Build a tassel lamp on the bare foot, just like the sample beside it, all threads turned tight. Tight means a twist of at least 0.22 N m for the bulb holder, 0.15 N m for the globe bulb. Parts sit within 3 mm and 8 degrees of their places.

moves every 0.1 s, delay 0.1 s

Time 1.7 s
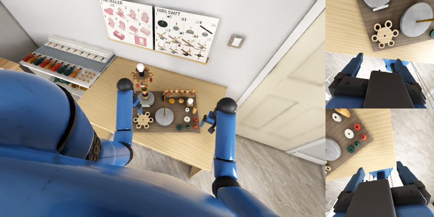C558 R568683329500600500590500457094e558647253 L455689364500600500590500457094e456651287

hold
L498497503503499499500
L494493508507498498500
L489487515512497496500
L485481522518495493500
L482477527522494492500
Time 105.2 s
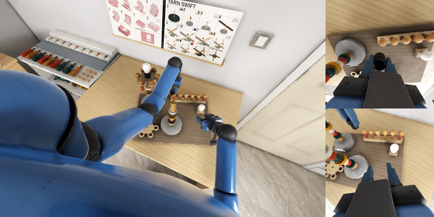C558 R556677344482570569597500525041e554653226 L517677398501600503594500465035e483628324

L505452517502500499500
L505451518502499499500
L505451518502499499500
L505452519503499499500
L505452519
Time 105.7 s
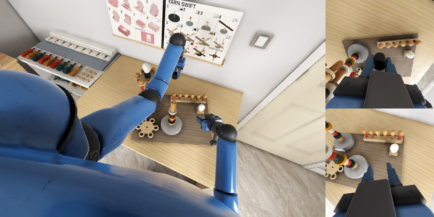C558 R556677344482570569597500525041e554653226 L521648409503600508594500466035e487616334

L506452519502500500500
L506453520502499499500
L507453520502499499500
L507453520502499499500
L507454520503500500500
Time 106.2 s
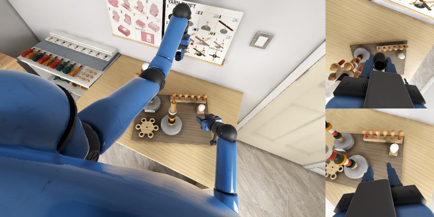C558 R556677344482570569597500525041e555653226 L524623420504599511595500467035e491595344

L507458519502500500500
L506467514502499499500
L503477509
L501489505
hold
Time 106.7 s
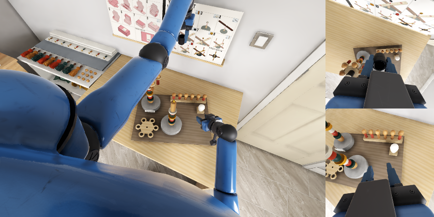C558 R556677344482570569597500525041e554653226 L526610426505599513595500468035e493577349

hold
B500500501
B496498508
B490495520
L499498498 B483492535
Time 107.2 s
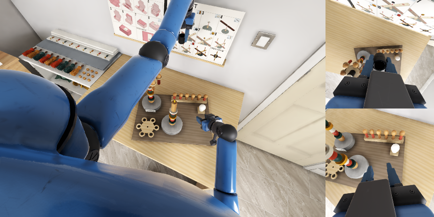C558 R555677343482571568597500525041e554653225 L526611426504599513595500468035e494577348

B476489548
B471486559
B468484566
B466482571
B465482572
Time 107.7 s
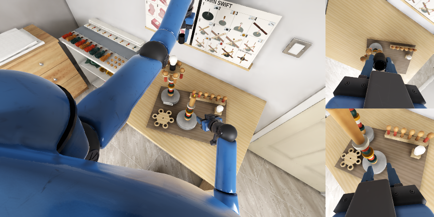C558 R556677344483571569597500525041e555653226 L527610426505599513595500468035e494577349

B467483570
B470484566
R500500500 B473486558
B478489547
B484492533
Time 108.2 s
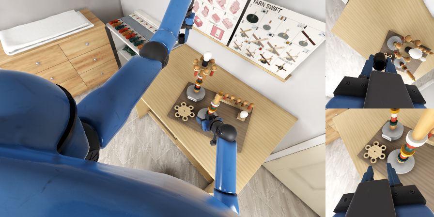C558 R556676344483570569597500525041e555653227 L527609426505599514595500468035e495577351

B491496519
hold
R501501502499500500500
hold
hold
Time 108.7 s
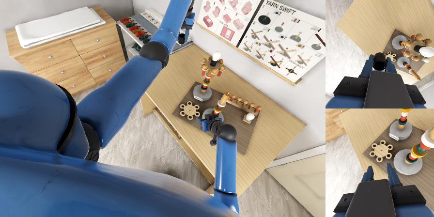C558 R555677344483571568597500525041e554653226 L526610426505599513595500468035e493577348

hold
hold
hold
hold
hold
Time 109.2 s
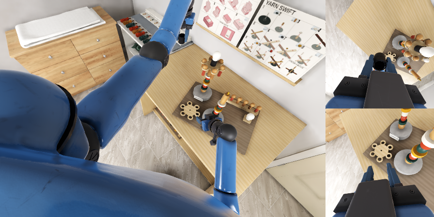C558 R556677344483571568597500525041e555653227 L526610426505599514595500468035e493577349

hold
R498505506500503500512
R495512513500506500500
R492520522500508500500
R490525529500511500500
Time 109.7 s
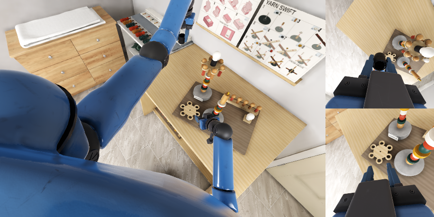C558 R553683352489571570599500515048e554653231 L526610426505599514595500468035e493577349

R489528532500513500500
R489529532500513500500
R491524526501511500500
R493518520501509500500
R496511512500506500500
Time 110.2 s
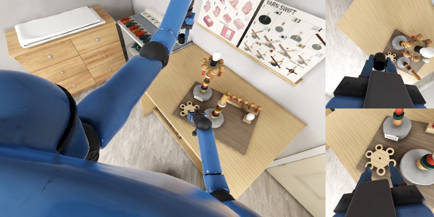C558 R548696366504571571600500495053e552650243 L526610426505599513595500468035e493577348

R498506507500503500500
hold
hold
R500500500
hold
hold
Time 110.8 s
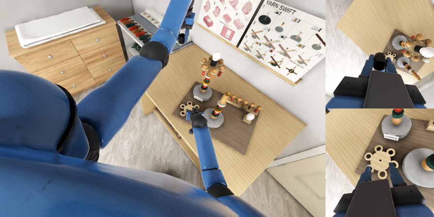C558 R548698367505571571600500493053e552650246 L526610426505599513595500468035e493577349

hold
R500508499500501500500
R500517498
R499524498
R499527499
R500525499
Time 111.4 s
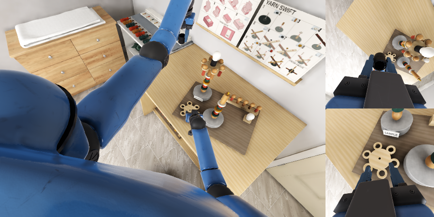C558 R548707366505571570600500492053e551649247 L526610426505599513595500468035e493577349

R500518500
R500509500
hold
R500500499
R500500499500500500460
R500500499500500500460
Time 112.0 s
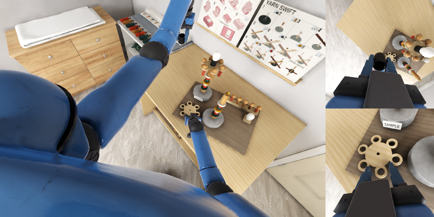C558 R548712366505571571600500492053e551649248 L526610426505599513595500468035e493577349

R500499500500500500460
R500499500500500500460
R500499500500500500490
R500500500500500500490
R500499500500500500490
hold
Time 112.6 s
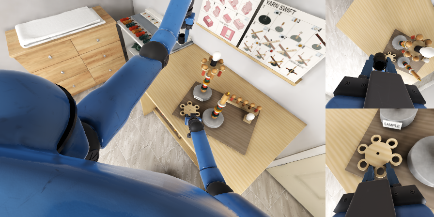C558 R548712367505571570600500492037e551649248 L526610426505599513595500468035e493577349

hold
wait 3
R500490499
R500478499
R502465500501500500500
R505455500
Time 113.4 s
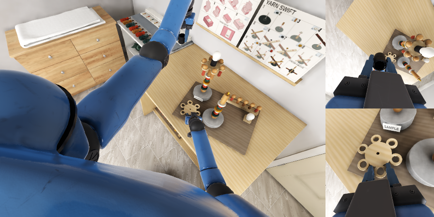C558 R549704366505571571600500492037e551650246 L526610426505599513595500468035e493577349

R507449500502499499500
R509448500502499499500
R509448500502500500500
R509448500502500500500
R508448501503499500500
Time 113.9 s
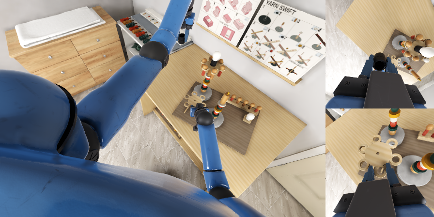C558 R552678366505569573600500493037e553650245 L526610426505599513595500468035e493577349

R508447501
R509447500502499500500
R510448499502499500500
R514450496
R519453492
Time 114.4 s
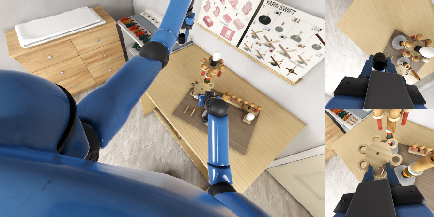C558 R558650366504566575600500495037e554648252 L526610426505599513595500468035e493577349

R528461485499501500500
R535468480497501500500
R539474477496502500500
R539480476496502500500
R535490480497501500500
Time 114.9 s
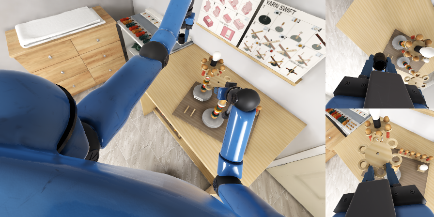C558 R575631356505569572600500493037e562645257 L526610426505599513595500468035e493577349

R528499485498501500500
R517505492
R507507497
R501505499
hold
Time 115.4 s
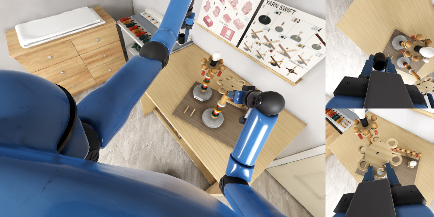C558 R585632350506571570600500492037e564646254 L526610426505599513595500468035e493577349

hold
hold
hold
R501507500
R501515501499500500500
R500517501
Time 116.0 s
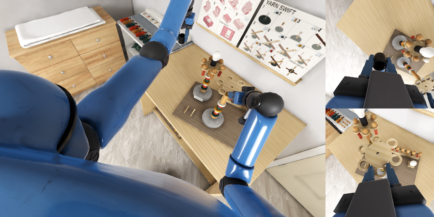C558 R585634350506571570600500492037e564647253 L526610426505599513595500468035e493577349

R500516501499500500500
R500512500
R500506500
R500503499
hold
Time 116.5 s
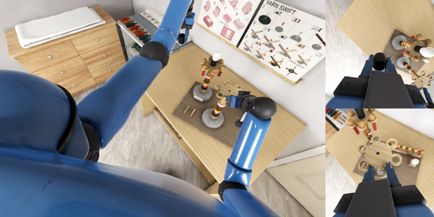C558 R586641351506572569600500492037e563648250 L526610426505599513595500468035e493577349

R499502498
R499503498
R500503498
R501502499
R501501500
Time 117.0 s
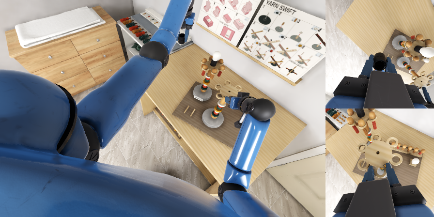C558 R586642350505572569600500492037e563648249 L526610426505599513595500468035e493577349

R501501501
R500503501
R500504501
R500503501
hold
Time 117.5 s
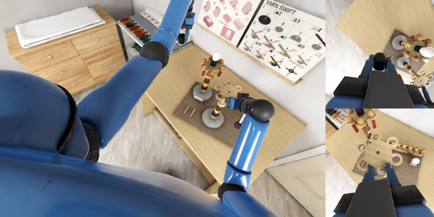C558 R586643351505572569600500492037e563649249 L526610426505599513595500468035e493577349

hold
R500502501497500500500
R500504501495500500500
R500504500495500500500
R500504500495500500500
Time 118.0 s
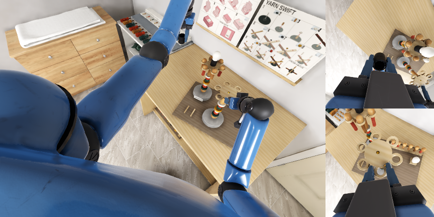C558 R585645351505576565600500492036e563648251 L526610426505599513595500468035e493577349

hold
R500500500499500500500
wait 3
R500500500500500500510
R500500500500501500508
hold
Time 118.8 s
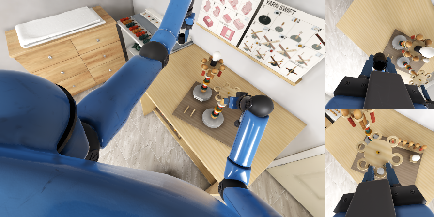C558 R585646351505578563600500492036e563647252 L526610426505599513595500468035e493577349

R500499500500500500500
hold
hold
hold
hold
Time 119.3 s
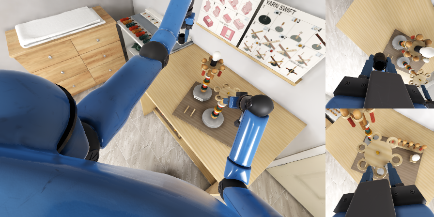C558 R585645351505578563600500492044e563647252 L526610426505599513595500468035e493577349

R500493494 L507502493500494500500
R501487489 L516505486499488500500
R512489485501500500500 L526509478498481500500
R524495484 L534512472498476500500
R535504488502500500500 L539514468498473500500
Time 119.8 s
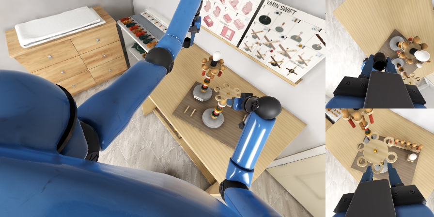C558 R592642344505577564600500492044e566648250 L539615416501599512600499500035e500582344

R543512493503500500500 L540515467497471500500
R545516495 L538514466497470499500
R544517495502500500500 L536515465497469499500
R543518494503500499500 L534515464498469499500
R542519494503500499500 L533514464498469498500
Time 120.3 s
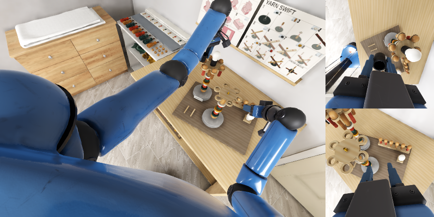C558 R616651341505574567600500493044e572648246 L559623396497600506584499554035e511587335

R539520493503500500500 L532514463498469498500
R534520494503499500500 L531514462498469498500
R525517495503499499500 L531514461498469498500
R516512497 L530514462498469497500
R508506498 L528514463499469497500
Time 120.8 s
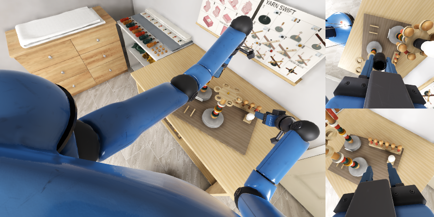C558 R631660339504571570600500494044e576647244 L576631376498600501540499592035e519594325

L527513464499471498500
L525511469499480499500
R499500500 L521509476499490499500
L513508486499496499500
L505508495
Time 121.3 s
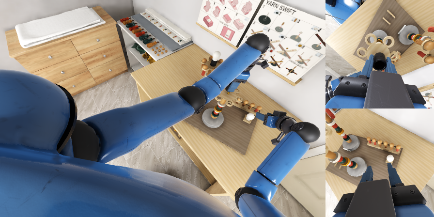C558 R631661339505571570600500494044e576647244 L586637363500600500515500599035e524597317

hold
L499501500
hold
hold
hold
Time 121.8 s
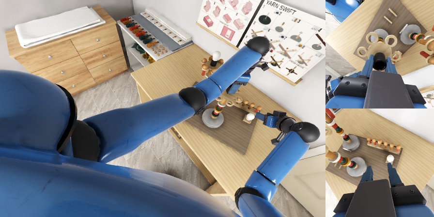C558 R631660339505571570600500494044e576647244 L586638363500600500515500599035e524597317

hold
L500500500
L500502500
L500504499
L500505499
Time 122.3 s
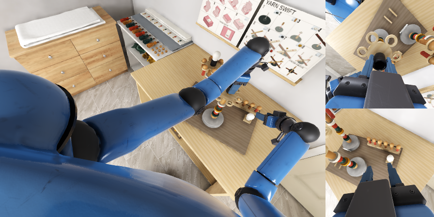C558 R631661339505571570600500494044e576647243 L587639363500600499515501599035e524598316

L500505499
L500505500
L500505500
hold
hold
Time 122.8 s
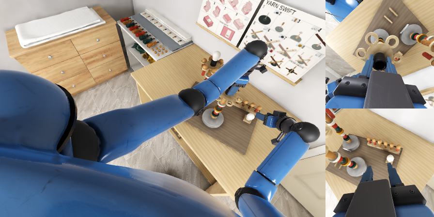C558 R631660339505571570600500494044e577647244 L587641363500600500515500599035e524599316

hold
L500501500500524500500
L500502499500548500500
L500502499500557500500
L500503499500558500500
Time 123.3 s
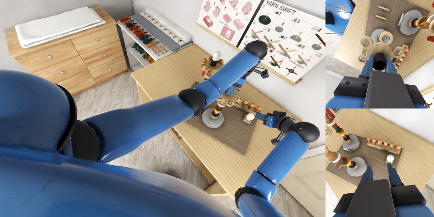C558 R631660339505571570600500494044e576647244 L587641363500600500573500568035e524599316

L500503499500558500500
L500503499500558500500
L500503499500559500500
L500503499500559500500
L500503499500558500500
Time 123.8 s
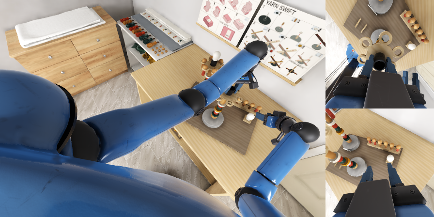C558 R631660339505571570600500494044e576647244 L587641363500600500597500477035e524598316

L500503499500558500500
L499503499500558500500
L499503500500558500500
L499503500500558500500
L499503500500559500500
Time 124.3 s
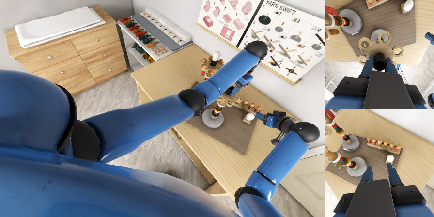C558 R631660339505571570600500494044e576647244 L586641363500600500515500401035e523599316

L500503500500559500500
L500503500500558500500
L500503500500558500500
L500503500500558500500
L500503500500558500500
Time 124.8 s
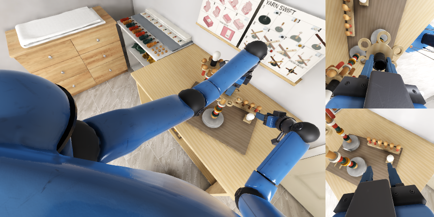C558 R631660339505571570600500494044e576648244 L587641363500600500426500433035e524599316

L500503500500558500500
L500503500500559500500
L500503500500559500500
L500502500500558501500
L500501500500554501500
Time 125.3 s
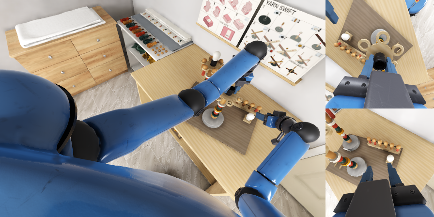C558 R631660339505571570600500494044e576647244 L587641363500600500410500543035e524599316

L500501500500534500500
L500501500500513500500
hold
hold
L500501500500500500510
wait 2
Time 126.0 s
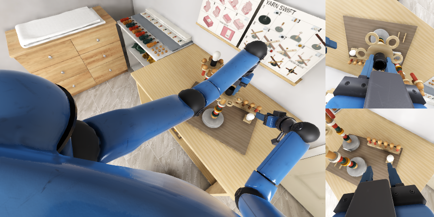C558 R631660339505571570600500494044e576647244 L587641363500600500421500561035e524599316

hold
hold
hold
L500499500500496500500
L500499500500475500500
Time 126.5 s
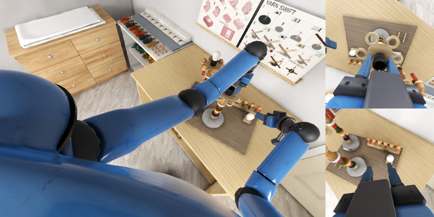C558 R631660339505571570600500494044e576647244 L587642363500600500419500559045e523599316

L499499500500454500500
L499500500500444500500
L500500500500442500500
L500500499500442500500
L500499499500442500500
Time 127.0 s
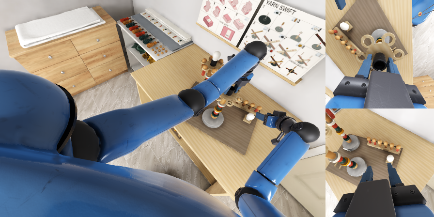C558 R631660339505571570600500494044e576647243 L586642363500600500407500465045e523599316

L500499500500442500500
L500499500500442500500
L499500500500441500500
L499500500500441500500
L500500500500442500500
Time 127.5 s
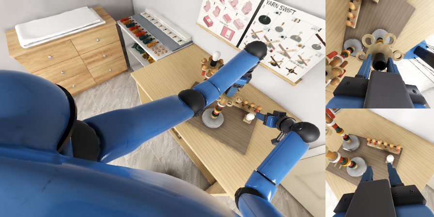C558 R631660339505571570600500494044e576647244 L586642363500600500501500400045e523599316

L500500499500442500500
L500500499500442500500
L500499500500442500500
L500499500500442500500
L500500500500441500500
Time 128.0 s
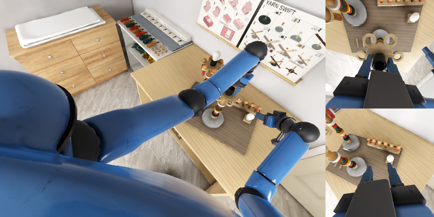C558 R631660339505571570600500494044e576647244 L587641363500600500584500445045e524599316

L500500500500441500500
L500499500500442500500
L499499500500442499500
L499500499500442499500
L500500499500442500500
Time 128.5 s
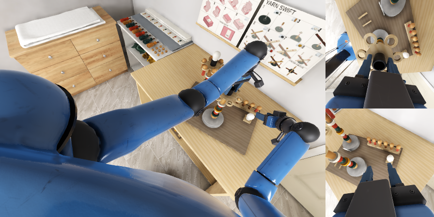C558 R631660339505571570600500494044e576647244 L586642363500600500581500559045e523599316

L500500500500442500500
L500500500500442500500
L500500500500442500500
L500499500500441500500
L500499500500445500492
